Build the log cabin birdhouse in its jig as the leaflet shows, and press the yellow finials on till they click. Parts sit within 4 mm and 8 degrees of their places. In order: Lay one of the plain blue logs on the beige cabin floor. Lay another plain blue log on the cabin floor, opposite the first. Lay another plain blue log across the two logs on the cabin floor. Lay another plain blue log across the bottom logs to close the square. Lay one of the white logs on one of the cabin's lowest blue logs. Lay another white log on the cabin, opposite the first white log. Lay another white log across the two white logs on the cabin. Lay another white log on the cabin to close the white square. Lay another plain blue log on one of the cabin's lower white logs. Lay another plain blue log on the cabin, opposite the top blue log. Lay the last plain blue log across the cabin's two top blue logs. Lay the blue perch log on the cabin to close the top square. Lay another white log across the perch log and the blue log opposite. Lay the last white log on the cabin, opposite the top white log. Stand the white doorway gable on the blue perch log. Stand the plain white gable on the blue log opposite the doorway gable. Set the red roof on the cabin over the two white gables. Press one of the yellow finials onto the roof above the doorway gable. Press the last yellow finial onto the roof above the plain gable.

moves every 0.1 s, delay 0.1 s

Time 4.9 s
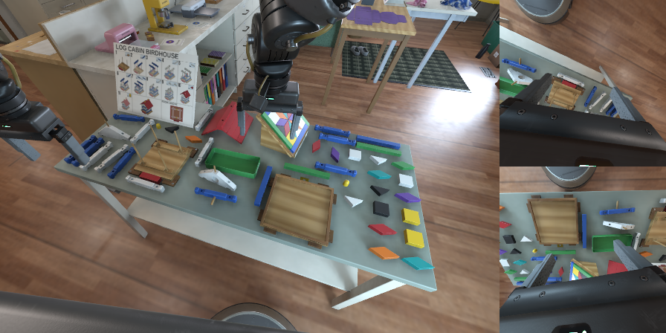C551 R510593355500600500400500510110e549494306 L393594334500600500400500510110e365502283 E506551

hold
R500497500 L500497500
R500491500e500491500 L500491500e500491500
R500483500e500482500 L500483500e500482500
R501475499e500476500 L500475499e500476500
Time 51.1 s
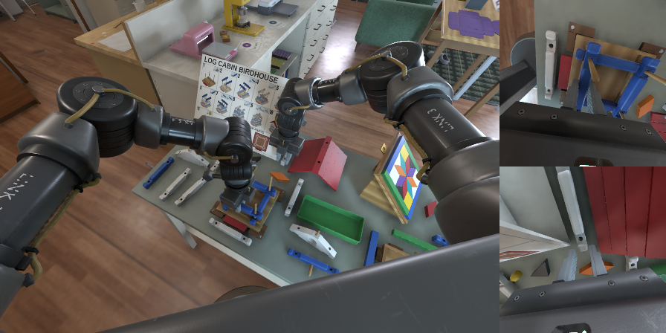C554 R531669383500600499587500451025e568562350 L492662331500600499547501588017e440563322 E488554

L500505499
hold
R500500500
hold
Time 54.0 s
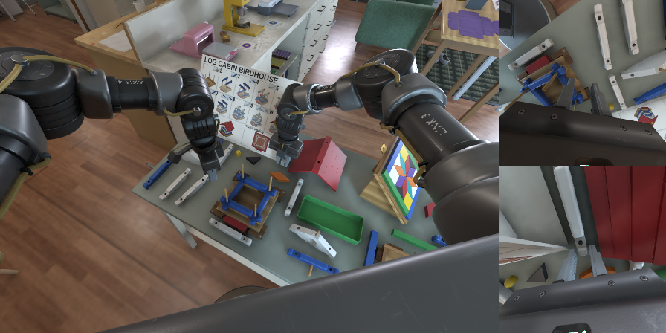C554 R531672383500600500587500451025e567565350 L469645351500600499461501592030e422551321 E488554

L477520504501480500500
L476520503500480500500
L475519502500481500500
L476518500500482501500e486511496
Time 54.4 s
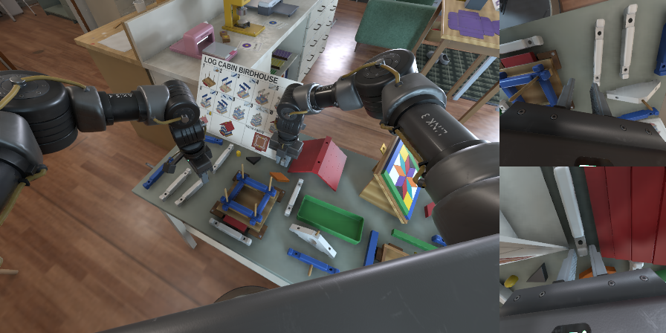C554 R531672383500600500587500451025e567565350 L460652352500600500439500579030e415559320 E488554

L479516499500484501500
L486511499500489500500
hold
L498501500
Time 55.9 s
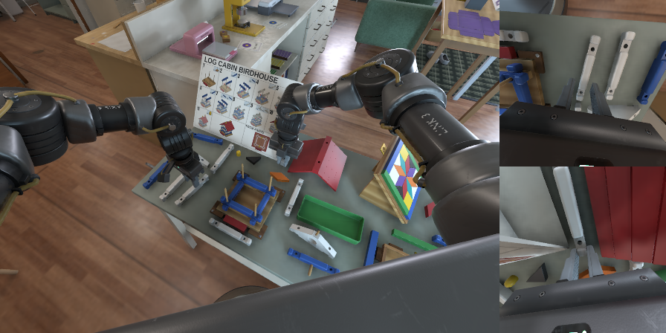C554 R531672382500600500587500451017e567564350 L450660352500600500421500561030e409563318 E488554

R494501482
R495503486500500500510
R497502493500500500508
hold
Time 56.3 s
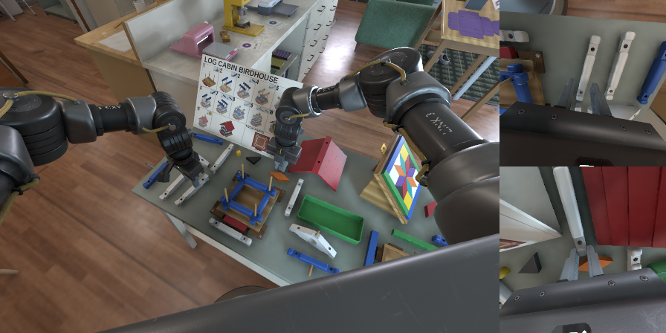C554 R529672376500600500587500451017e569564350 L450660352500600500421500561030e409563318 E488554

hold
R501492501
R503477504
R508463512e509471501
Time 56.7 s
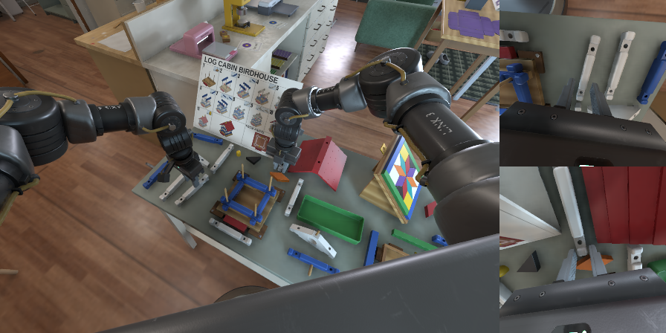C554 R529671376500600500587500451025e569563350 L451660352500600500421500561030e409563318 E488554

R516456520e511466502
R519457525
R517464523
R512476516
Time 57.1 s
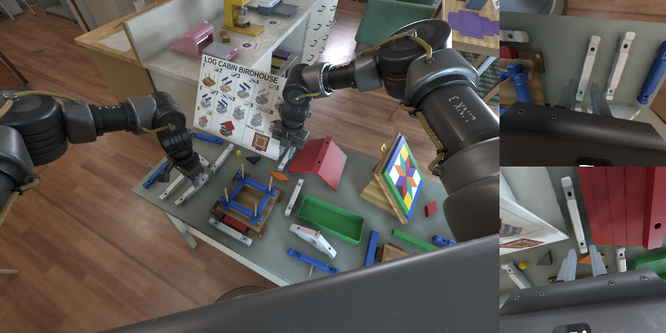C554 R533657382500600500587500451025e573551350 L451660352500600500421500561030e409563318 E488554

R506488508
hold
hold
R496509499
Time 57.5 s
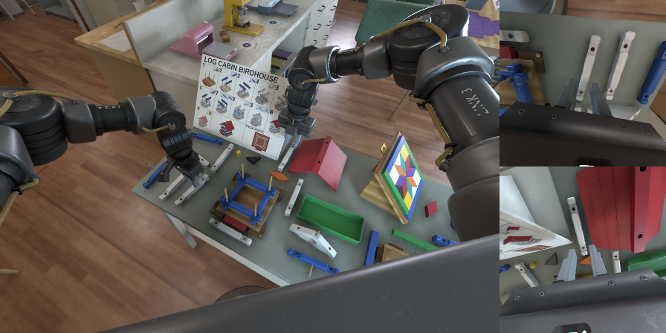C554 R537649387500600500587500451025e575547350 L450660352500600500421500561030e409563318 E488554

R493519498
R494528498
R497530500
R499533500
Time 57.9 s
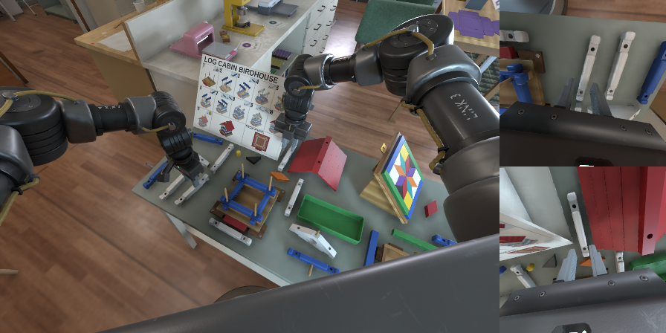C554 R535655387500600500587500451025e572552350 L450660352500600500421500561030e409563318 E488554

R500532500
R501529499
R500523499e497521498
R499514500e499515498
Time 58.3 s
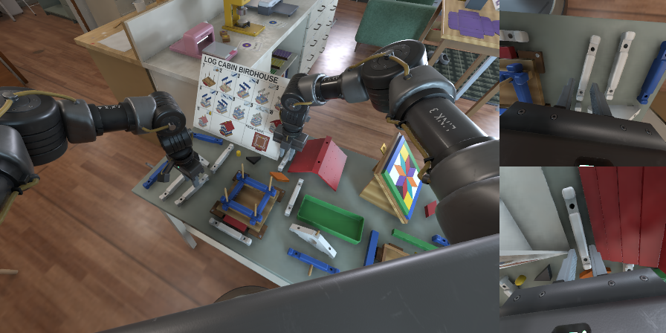C554 R535668386500600500587500451025e569562350 L450660352500600500421500561030e409563318 E488554

R500506500
hold
hold
hold
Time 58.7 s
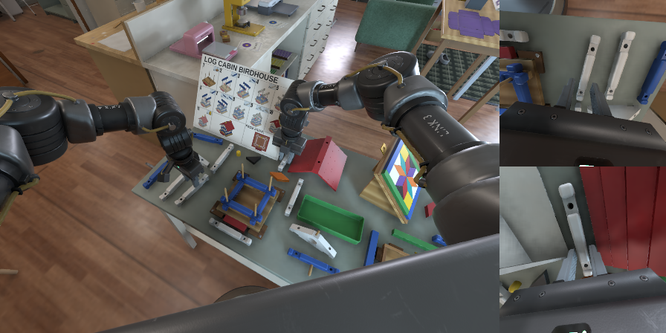C554 R535672386500600500587500451025e568566350 L450660352500600500421500561030e409563318 E488554

R500500500500500500484
hold
hold
hold
hold
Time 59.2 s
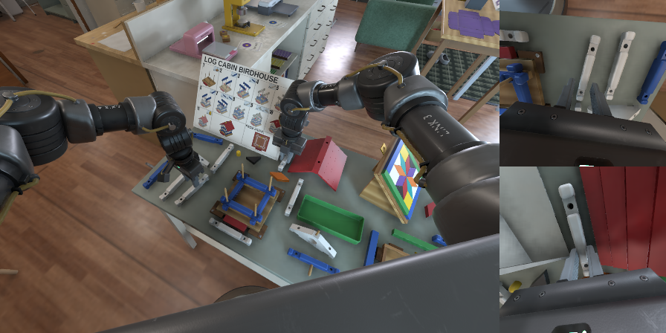C554 R535672387500600500587500451017e568566350 L450660352500600500421500561030e409563318 E488554

hold
R500497500
R500485500
R499471498
R496458493
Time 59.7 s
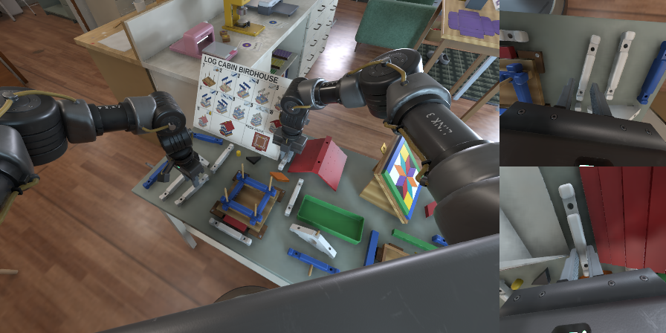C554 R535668386500600500587500451017e569564350 L450660352500600500421500561030e409563318 E488554

R493453485
R489453477
R486456471
R484459468e506471498
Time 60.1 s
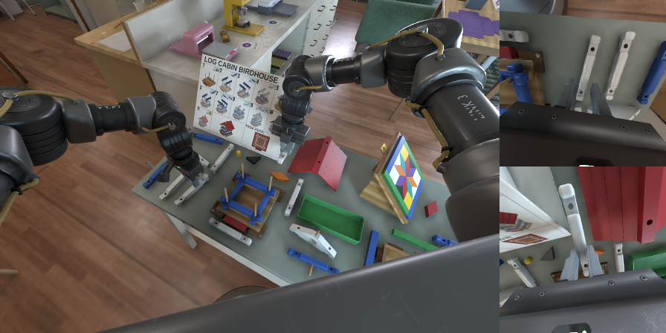C554 R531650380500600501587500451017e575552350 L450660352500600500421500561030e409563318 E488554

R484459467e505469497
R483461466
R482464463499499500500
R479474459
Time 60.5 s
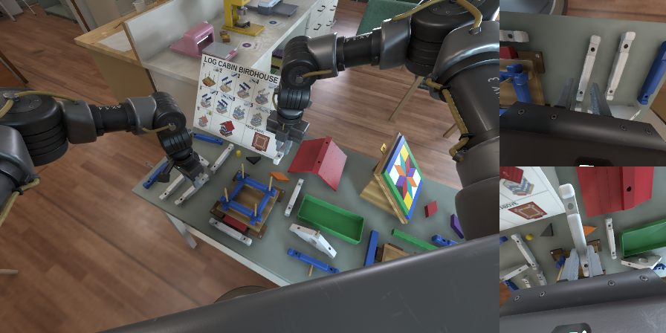C554 R525634367500600501587500451017e578540349 L451660352500600500421500561030e409563318 E488554

R477486454
R476495451
R475499450
R476505452e469502502
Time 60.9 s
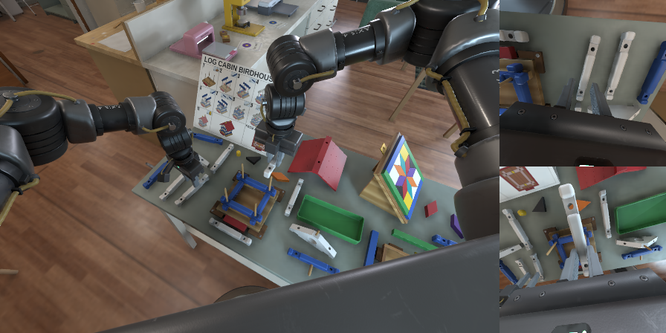C554 R516629349500600500588500452017e573536349 L450660352500600500421500561030e409563318 E488554

R478511455500499500500
R483517466
R488520475
R494514488499500500500
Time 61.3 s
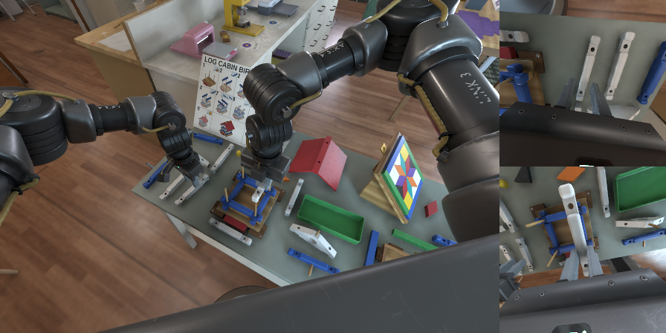C554 R509634333500600501588500453017e562539350 L451660352500600500421500561030e409563318 E488554

R498506496
hold
hold
R500505500
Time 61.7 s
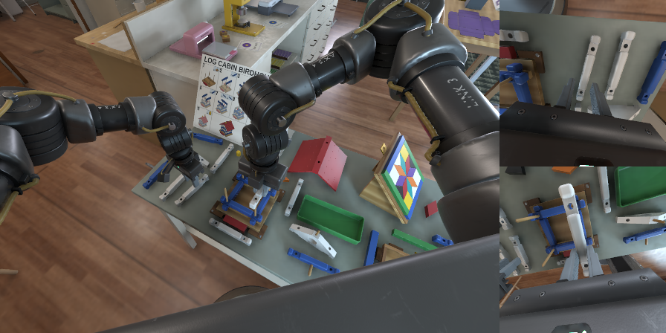C554 R507636331500600500588500453017e559542350 L450660352500600500421500561030e409563318 E488554

R500510500
R501514500
R500516501 L500501500
R500523500 L498507502
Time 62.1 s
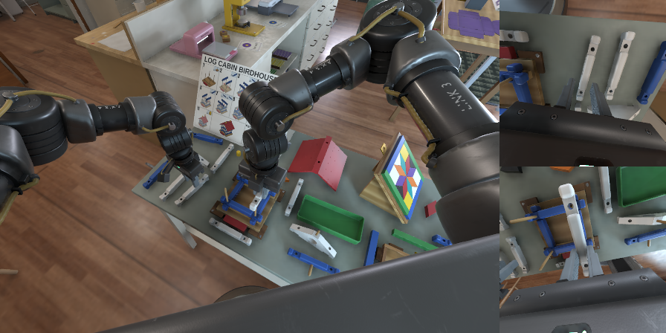C554 R508641331500600500588500453017e559545350 L451660352500600500421500561030e409563318 E488554

R500529500 L496515503
R500535500 L496524503
R500535501 L498527502
R501532500e497522499 L500525501
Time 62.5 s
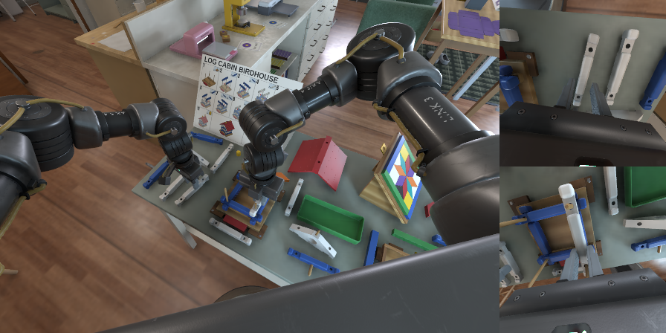C554 R507651331500600500588500453017e558554351 L449665353500600499421500561030e410567318 E488554

R501524500 L501519500
R500513499 L501511499
hold
hold
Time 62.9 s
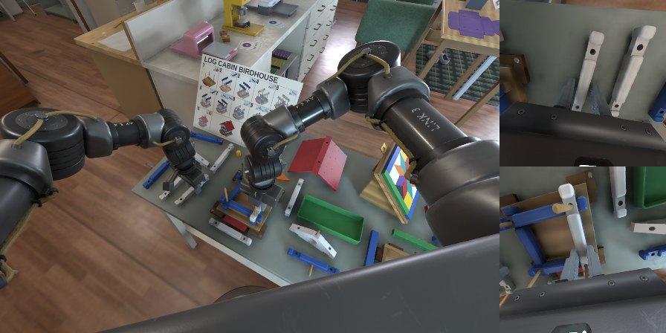C554 R508661331500600500588500453017e557561350 L449673353500600499421500561030e412572317 E488554

hold
R500501500500500500513 L500500500500500500479
hold
hold
hold
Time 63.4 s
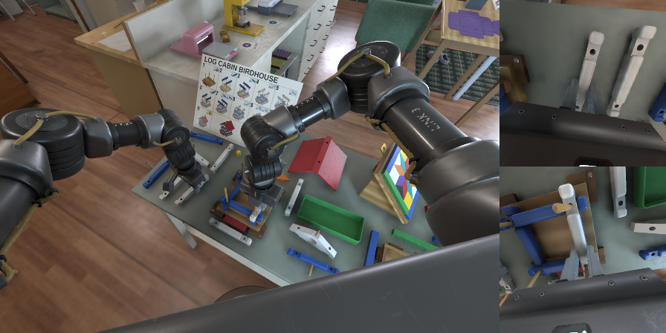C554 R508661331500600500588500453017e557561350 L449673353500600500421500561019e412572317 E488554

hold
R500500499
R501492498 L500491500
R504479497 L500476500
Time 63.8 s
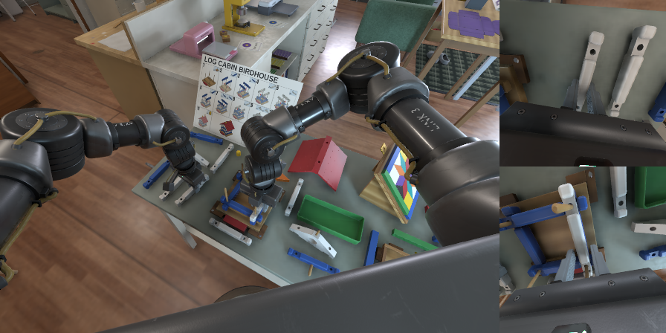C554 R508661331500600500588500453030e557561350 L449673353500600500421500561017e412572317 E488554

R515473495500499500500 L506461500500499500500e495472503
R533479489 L517452498500498500500e502468505
R548493491500499500500 L529451497500496500500e512469507
R553506500500499500500 L540457495500495500500e523466508
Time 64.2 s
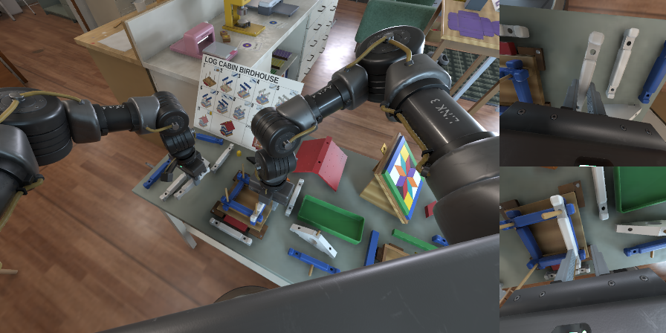C554 R517653328500600500589500454030e563555351 L454658353500600500420500560017e411564318 E488554

R550513514500498500500 L545461496499495501500e534467509
R543515528 L547463495499495500500e537464507
R532513535500498500500 L547465495499494500500e539471504
R522509535 L548467494500494500500e541472502
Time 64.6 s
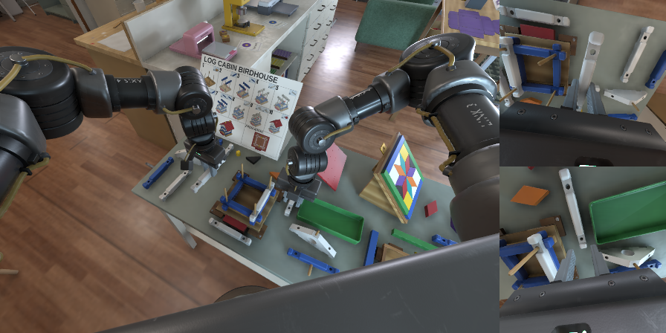C554 R534658335500600500590500455030e583557348 L471642351500600500415500553017e422551321 E488554

R513506525 L544481494500495500500e540481500
R505501514 L533499497500496500500
L520512497
L508509499500499499500
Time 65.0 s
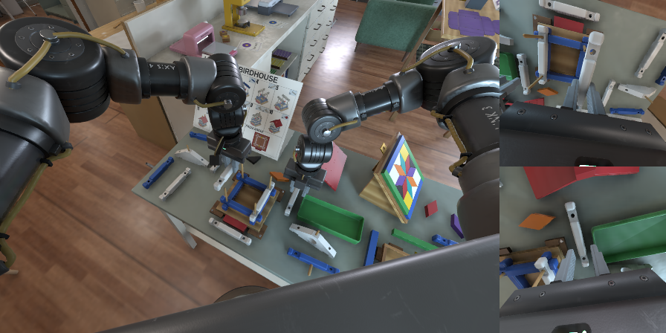C554 R539659344500600500590500457030e590557347 L487636350499600500412499547017e437542322 E488554

hold
hold
hold
L501505500
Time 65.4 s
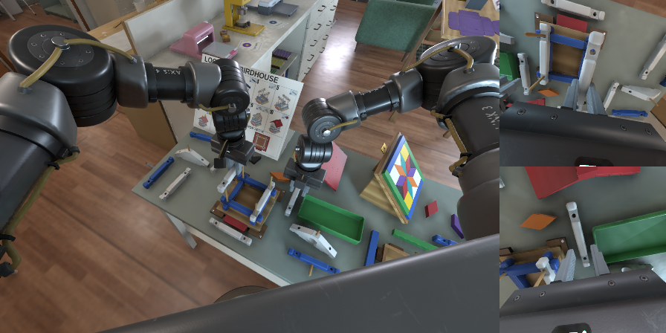C554 R540659344500600500590500456030e591557346 L488638350500600500412500547017e439544322 E488554

L500511500
L500515500
R499501500 L499516500
R497507500 L500522500
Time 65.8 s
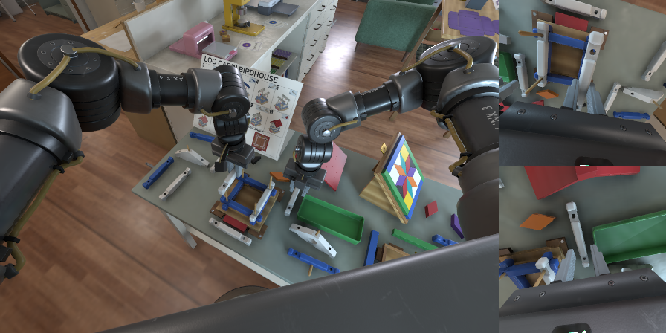C554 R539659344500600500590500456030e591557346 L488642350500600500412500547017e440547322 E488554

R495515501 L500529500
R496524501 L500535499
R498527500 L500536500
R500525500 L499531500e507519499
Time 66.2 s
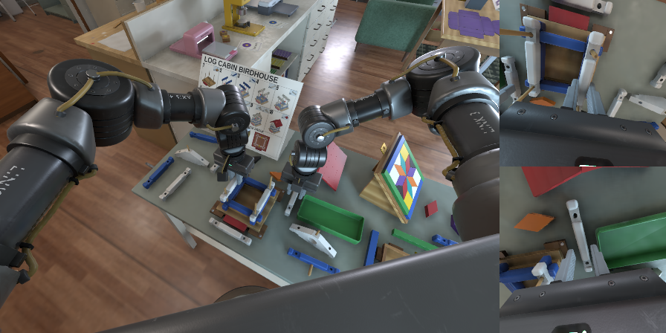C554 R538666344500600500590500456030e589561347 L488654350500600500412500547017e441555322 E488554

R500520500500500500500 L500524500
R500511499 L500512500
R500504499 L500505499
hold
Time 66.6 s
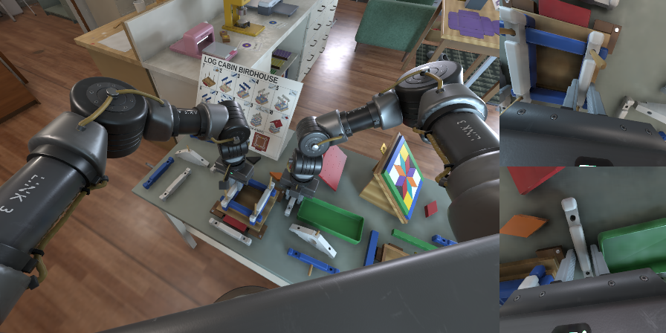C554 R538673344500600500590500456030e587568346 L488663350500600500412500547017e443562322 E488554

hold
R500500500500500500479 L500502499500500500513
hold
hold
L500501500
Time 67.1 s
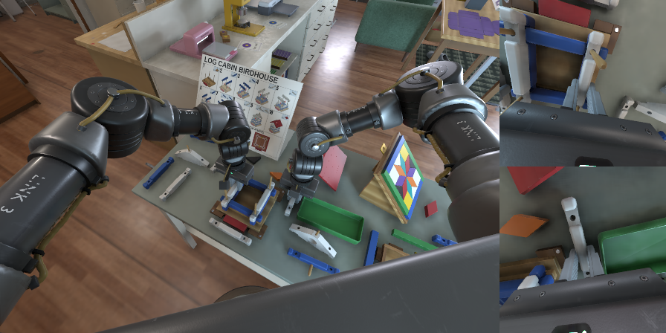C554 R538673344500600500590500456018e587568346 L488663350500600500412500547024e444562322 E488554

L500496500
L500484500
R500497500 L498469500
R500485500 L492456498
